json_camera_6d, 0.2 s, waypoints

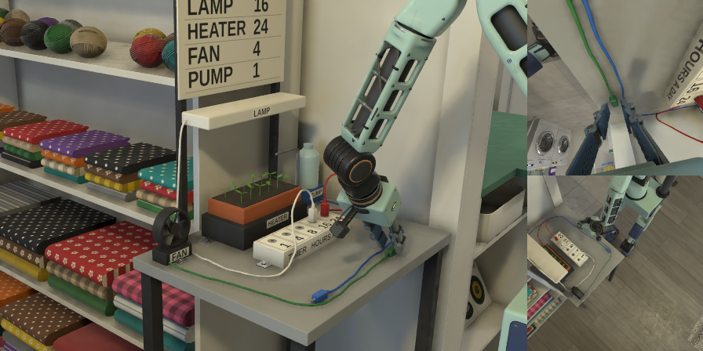R 250 130 1271, 38 56 74, -80 -20 57, 27. Camera 538, 2 -95 -30
{"arm": {"position": [0.250, 0.130, 1.271], "rotation": [-0.461, 0.807, -0.369, -0.800, -0.198, 0.567], "gripper": 0.027}}

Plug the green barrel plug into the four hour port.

{"arm": {"position": [0.250, 0.136, 1.274], "rotation": [-0.461, 0.807, -0.369, -0.800, -0.198, 0.567], "gripper": 0.000}}
